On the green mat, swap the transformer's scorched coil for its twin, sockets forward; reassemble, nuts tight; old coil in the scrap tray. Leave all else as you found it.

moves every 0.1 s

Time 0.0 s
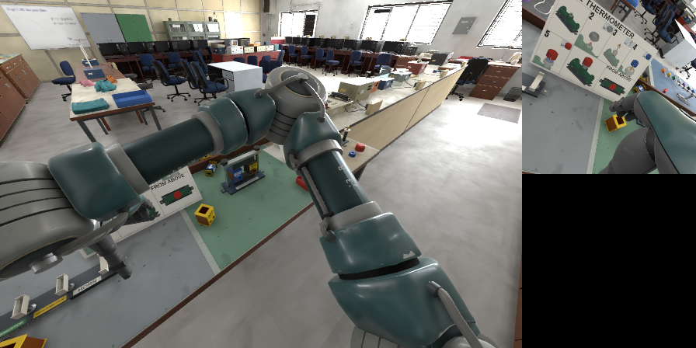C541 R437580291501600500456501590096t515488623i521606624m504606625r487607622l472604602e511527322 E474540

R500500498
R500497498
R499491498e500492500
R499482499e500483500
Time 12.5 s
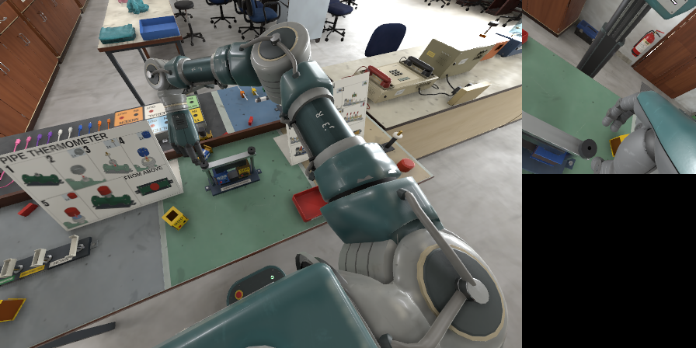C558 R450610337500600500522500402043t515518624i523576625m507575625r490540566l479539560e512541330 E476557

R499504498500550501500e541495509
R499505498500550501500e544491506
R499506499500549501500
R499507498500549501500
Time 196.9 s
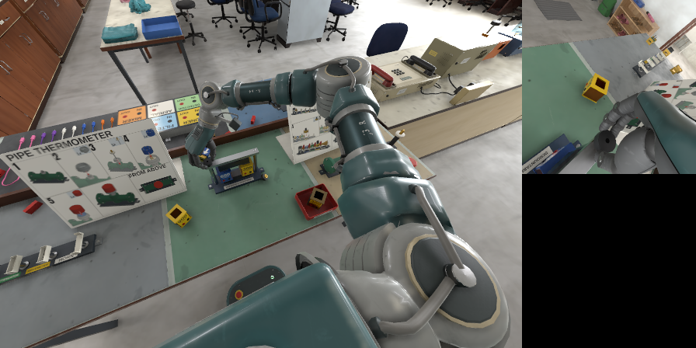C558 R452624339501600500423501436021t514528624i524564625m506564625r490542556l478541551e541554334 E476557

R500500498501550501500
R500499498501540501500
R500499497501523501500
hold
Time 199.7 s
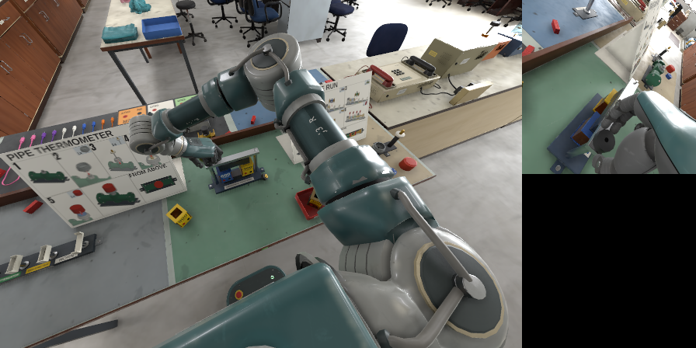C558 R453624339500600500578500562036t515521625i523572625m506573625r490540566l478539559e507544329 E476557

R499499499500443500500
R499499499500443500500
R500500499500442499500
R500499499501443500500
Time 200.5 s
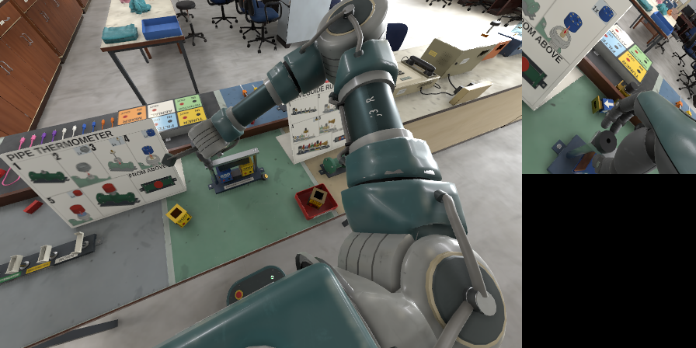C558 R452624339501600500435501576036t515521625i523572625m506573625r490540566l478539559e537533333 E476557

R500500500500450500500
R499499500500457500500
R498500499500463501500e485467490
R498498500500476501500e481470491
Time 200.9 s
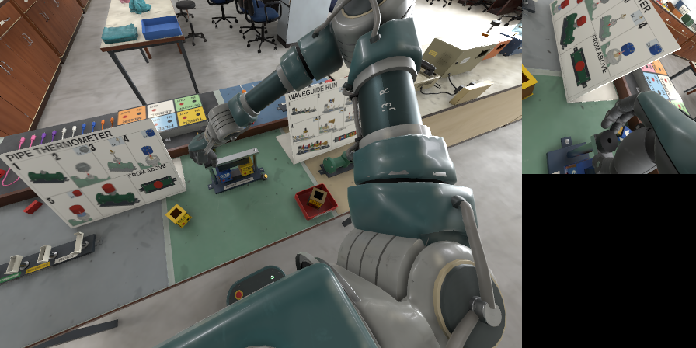C558 R452624338501600500404501528036t515521625i523572625m506573625r490540566l478539559e541525330 E476557

hold
hold
hold
hold
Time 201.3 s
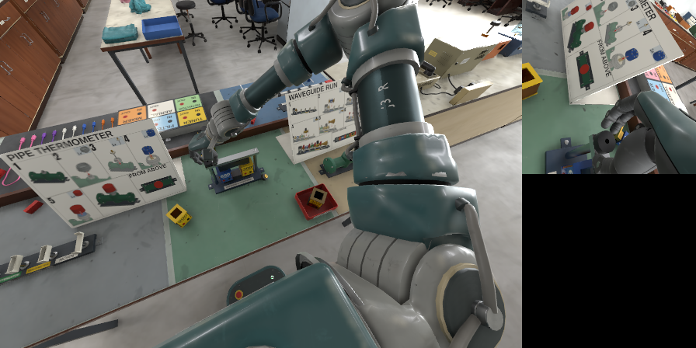C558 R452624339500600500403500525036t515521625i523572625m506573625r490540566l478539559e538522329 E476557

hold
R498500498t500503500i500498500m500498500
Rt500506500i500495500m500495500
hold
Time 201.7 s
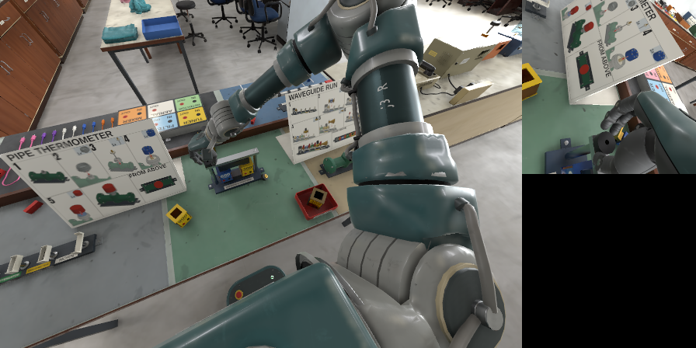C558 R452624339500600500403500525029t515525625i523568625m506569625r490540566l478539559e538522329 E476557

Rt500505500i500495500m500495500
Rt500500499i500495500m500495500
Rt500499500i500495500m500495500
Rt500502500i500499500m501500500
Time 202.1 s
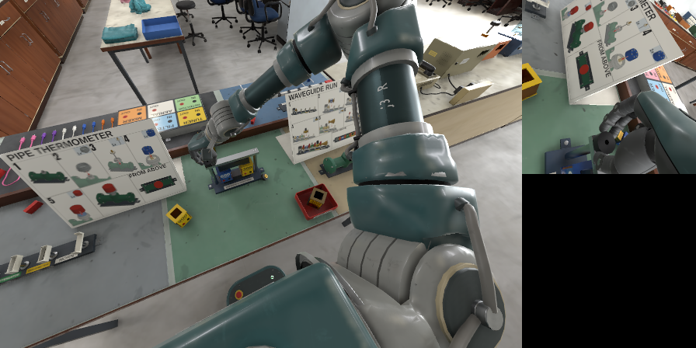C558 R452624339500600500403500525025t515524625i524564626m506565626r490540566l478539559e538522329 E476557

Rt501514497i499496498m500496498r500500499
Rt502526492i499491497m500491496r500500497l501501498
Rt503533487i498486495m499486494
R499500498500501500500r500500497l501501497
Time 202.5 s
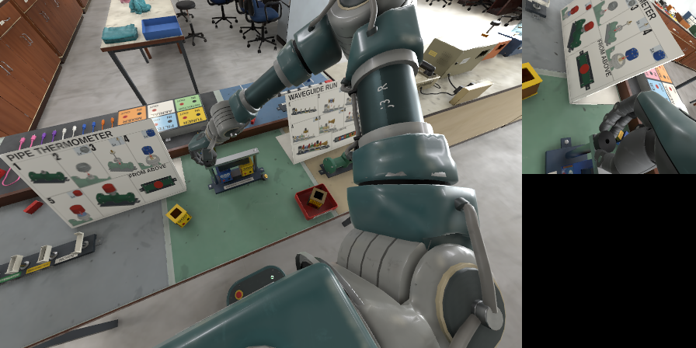C558 R452624339500600500403500525021t515529624i524564625m506564625r490540563l479540557e538522329 E476557

R499500497500513500500i497485495m500486494r500500497
R499500498500528500500m500486494l500500498
R500499499500538501500t505531488i498485495r500500497l500500498
R499499499501546500500l500500498e491522506
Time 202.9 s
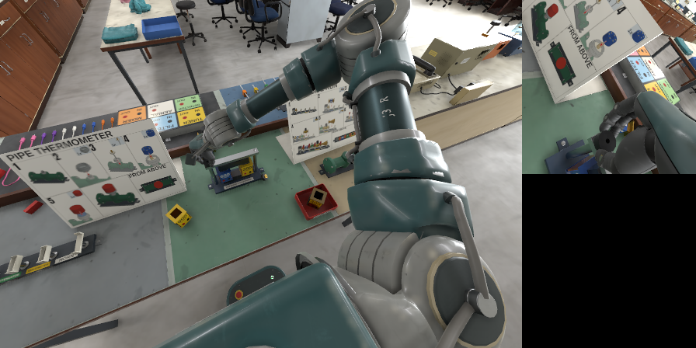C558 R452624339500600499419500559020t515529624i524564625m506565625r490540560l479540554e544533332 E476557

R499499499501553500500
R499499499500558500500t504530488r500501497l500501498
R499499499500560501500
R499499499500560500500e449510498
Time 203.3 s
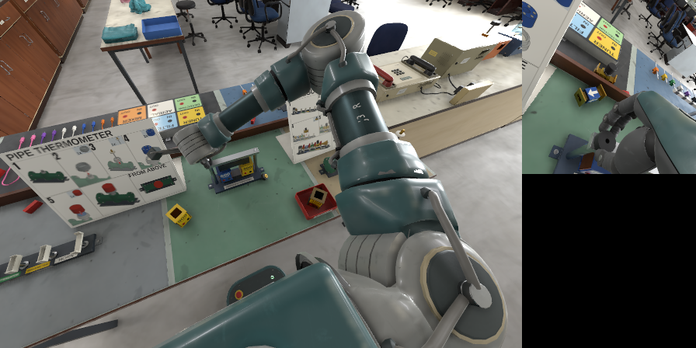C558 R452624339499600500486500599020t515529624i525564625m506565625r490541557l478541552e531538333 E476557

R499499498500560500500r500501499l500501498
R500499498500560500500
R500499498500560500500
R500499498499560499500r499502499
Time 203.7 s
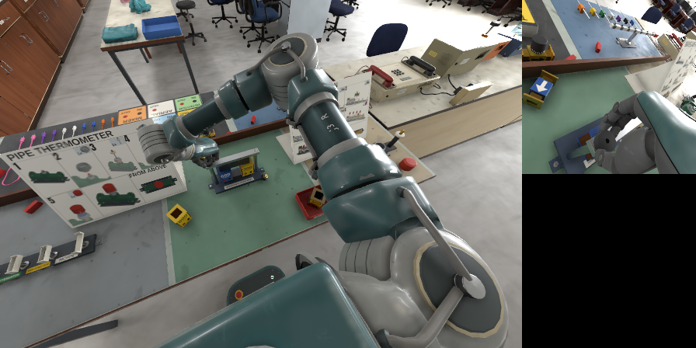C558 R453624339499600501563500577020t515529624i525564625m506565625r490542556l478542551e514544331 E476557

R500500497499560499500e468517491
R500500497499560500500e473510491
R500499497500560500500e478503491
R500499497500559500500e484505493
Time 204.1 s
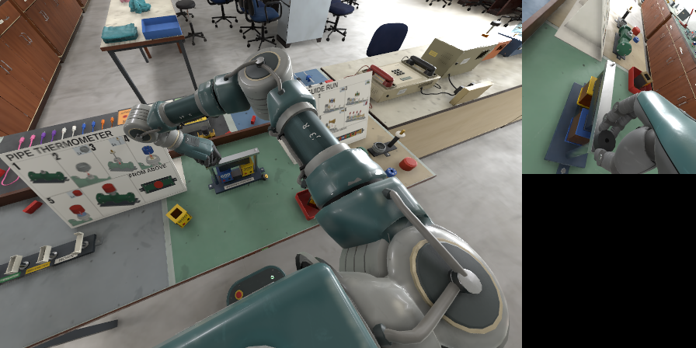C558 R453624339500600500600500505020t516529624i525564625m506564625r489543556l478542550e504548328 E476557

R500499497500559500500
R500499497500559501500
R501500497500560501500
R501500497500560501500
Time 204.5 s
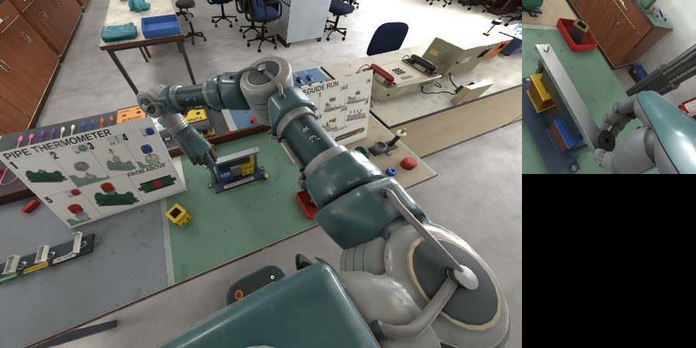C558 R453623339500600500571500430020t516529624i525563625m506564625r489543556l478542550e504552328 E476557

R501500497500559500500
R500500498500559501500
R500500497500560501500
R500499498500560501500
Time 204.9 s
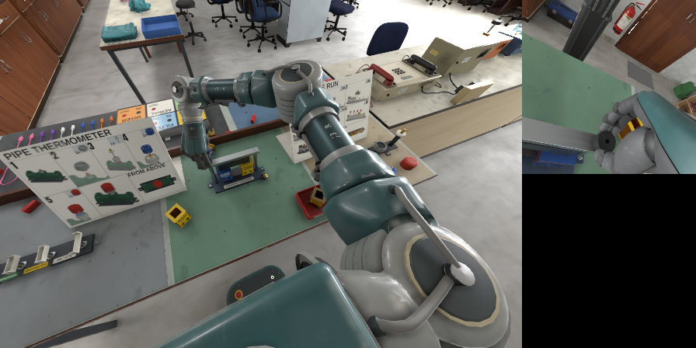C558 R453623339501600500497500400020t515528624i525563625m506564625r489543556l478542550e519555332 E476557

R500500498500560501500
R500500498501560501500
R500499498501560501500
R499499498501556501500
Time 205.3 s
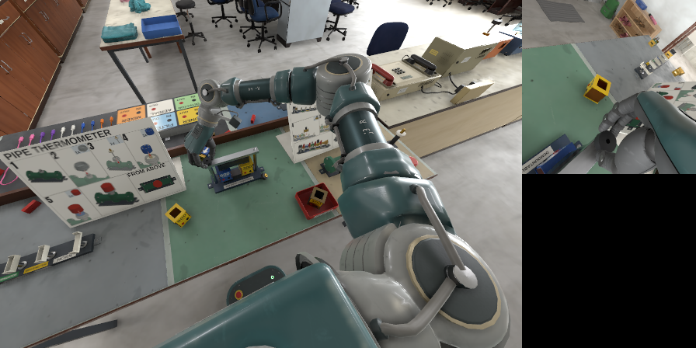C558 R452623339501600500424501434020t512529624i525563625m506565625r489543556l478542550e540553334 E476557

R499499499501552501500
R498499499501542501500t509530488i496485494m499485493
R498499499500524501500
R499499499500509501500t513530488
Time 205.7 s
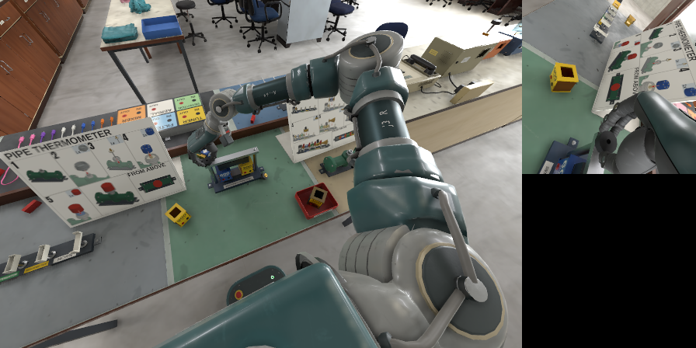C558 R452623339500600500403500476020t509529624i523562625m506565625r489543556l478542550e549544334 E476557

hold
hold
Rt513526491i498488496m500487495
Rt505511497i499495498m500494498
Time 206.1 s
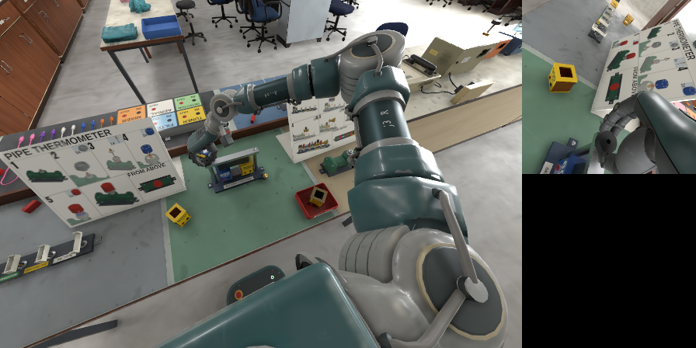C558 R452623339500600500403500476020t510529624i524563625m506565625r489543556l478542550e550544333 E476557

R499498500t499500500i500501500m500501500
Rt499499500
Rt500499500i500501500m500502500
Rt500499500i500502500m500502500
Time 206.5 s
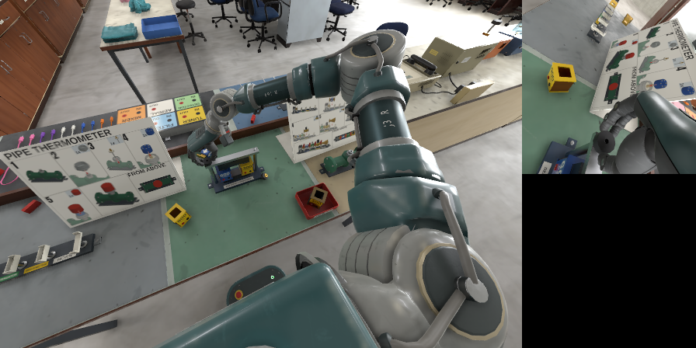C558 R452622339500600500403500477024t509526624i524565625m506566625r489543556l478542550e550544333 E476557

Rt500496500i500504500m500505500
Rt503490500i500511500m500510500r500499502l500499501
Rt504492500i500509500m500507500r500498506l501498505
Rt504495500r500498504l501497505
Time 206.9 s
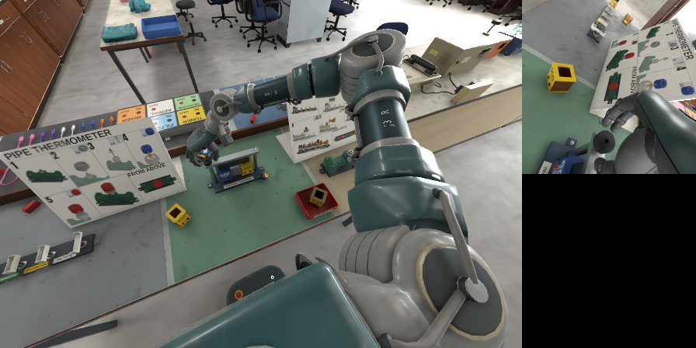C558 R452622339500600500403500477042t512518624i524575625m506575625r490542559l478540553e550544333 E476557

Rt503499500r500498506l501499506
Rr500499505l500499504
Rr500499505l500500504
Rm501501500r500500502
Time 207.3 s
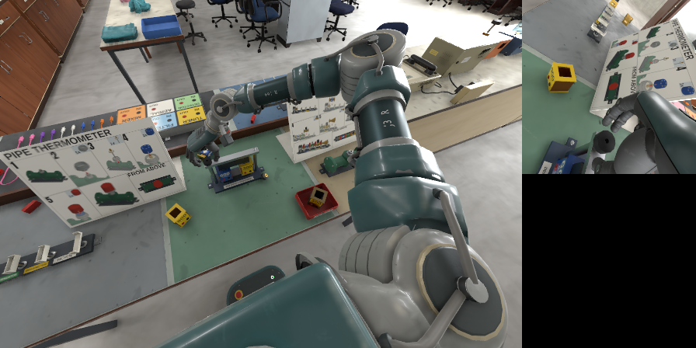C558 R452622339500600500403500477043t514518624i524576625m506575625r490540566l478539559e550544333 E476557

R499499498r500500501
hold
R499497498
R500490498
R500481498
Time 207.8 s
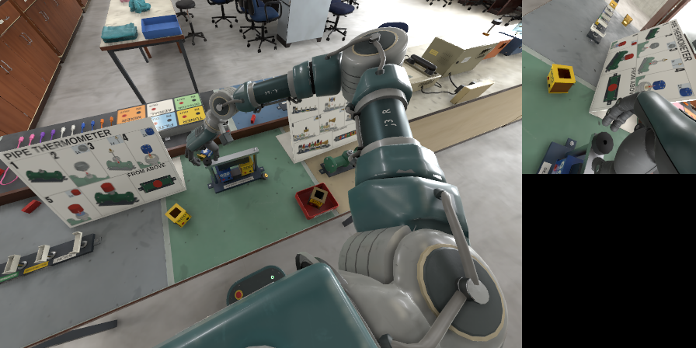C558 R452620339500600500403500477043t514518624i524576625m507576625r490540566l478539560e550543333 E476557

R504478496500494500500
R509482494500485500500
R517491491500473499500
R523498489500462499500
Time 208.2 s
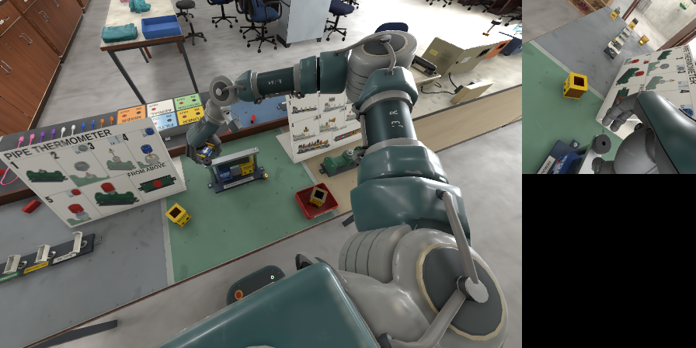C558 R457614337500600500412500452043t514518624i524576625m507576625r490540566l478539560e553543333 E476557

R527502488500454499500
R529505488500450500500
R528507489500449500500
R528508491500448499500
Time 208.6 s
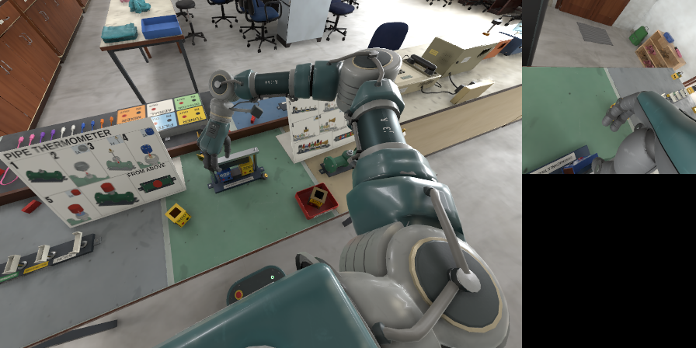C558 R469616333499600500462500408043t514518624i524576625m507576625r490540566l478539560e551550333 E476557

R526509493500448499500
R526510495500448499500
R525511496500448498500e479499502
R525511497500448498500
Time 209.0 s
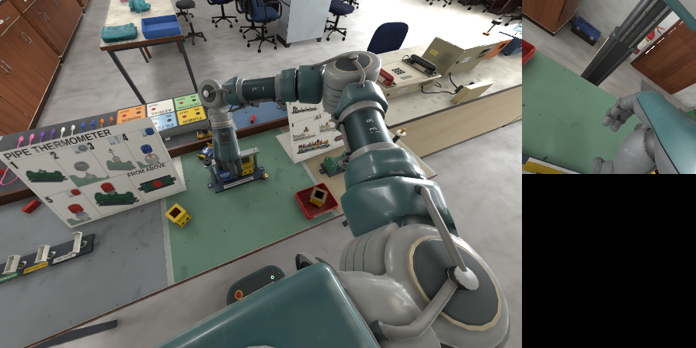C558 R479620332499600500532500405043t514518624i524576625m507576625r490540566l478539560e544552334 E476557

R523511498501448499500
R523512500501448499500
R522513501501448499500e489486500
R521513503501449499500e492484500
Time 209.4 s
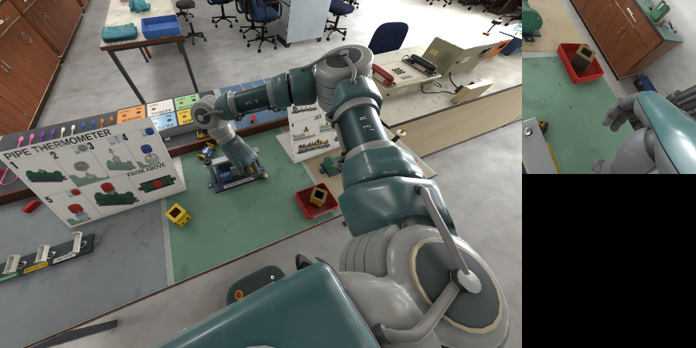C558 R488625332499600500586500450043t514518624i524576625m507576625r490540566l478539560e540550334 E476557

R520512504501449499500e499486499
R520513505500449499500
R520514506500448499500
R518513508501448500500
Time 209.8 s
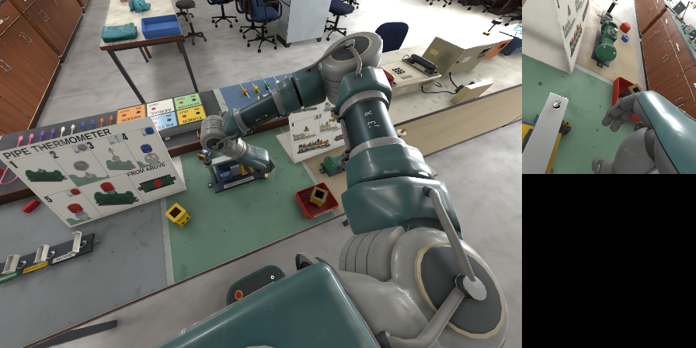C558 R497630335500600499598500519043t514518624i524576625m507576625r490540566l478539560e542545334 E476557

R517514508501449500500
R516514510501449499500
R516515512500449499500e543506493
R515516513500449500500e555520487
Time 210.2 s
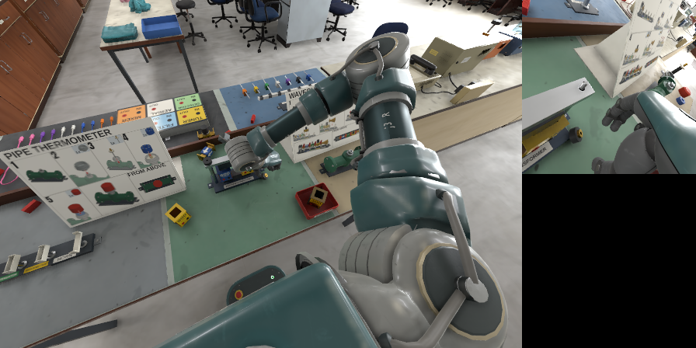C558 R504637340500600499562501579043t514518624i524576625m507576625r490540566l478539560e554545333 E476557

R514516514501453500500e560521483
R512516514501458500500e556520479
R508514512501467500500
R505514509501476500500
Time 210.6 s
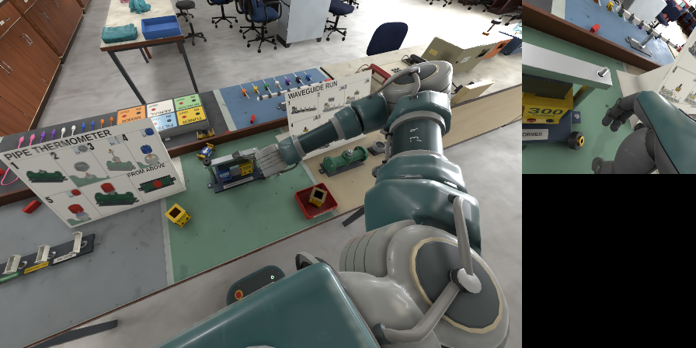C558 R507643345500600499512501599043t514518624i524576625m507576625r490540566l478539560e574552326 E476557

R502508506501486500500
Re516513490
hold
hold
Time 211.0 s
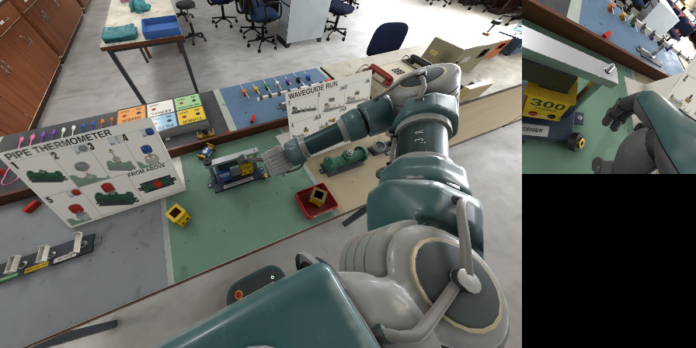C558 R508645346500600500504500600043t514518624i524576625m507576625r490540566l478539560e577553324 E476557

Re511513493
hold
R501501499
R497504500500501501500
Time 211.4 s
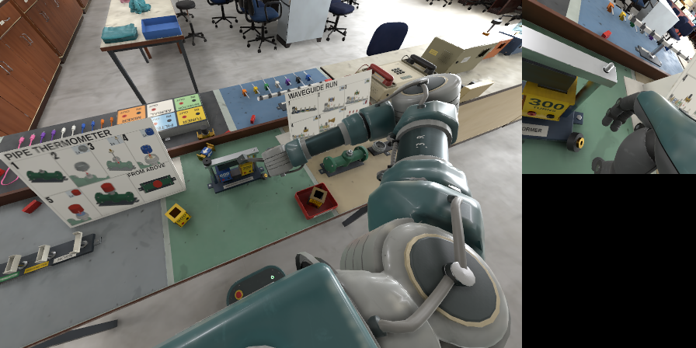C558 R508645347500600500504500600043t514518624i524576625m507576625r490540566l478539560e579556323 E476557

R495508499500502501500
R494510499500502501500
R495511498501502501500
R495512498501503501500
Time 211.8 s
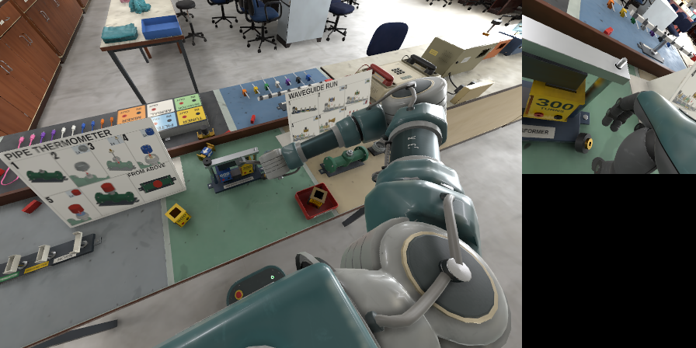C558 R506650346499600500507500600043t514518624i524576625m507576625r490540566l478539560e577559324 E476557

R494512499500503501500
R494512499500503501500
R494512499
R495512499
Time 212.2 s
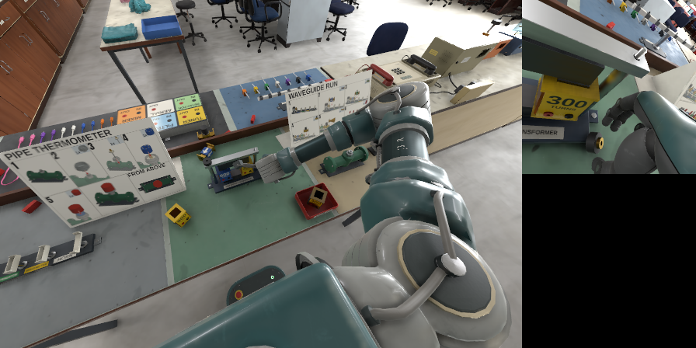C558 R504655346498600500511500599043t514518624i524576625m507576625r490540566l478539560e573562326 E476557

R495511499
R496510499
R497508499
R498504499
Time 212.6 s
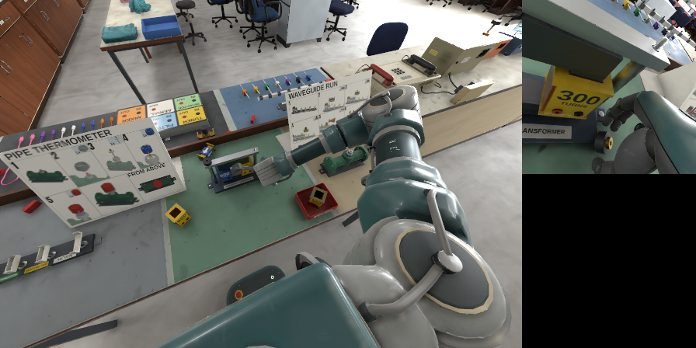C558 R502659347498600500510500599043t514518624i524576625m507576625r490540566l478539560e570565327 E476557

hold
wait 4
R500499500
hold
hold
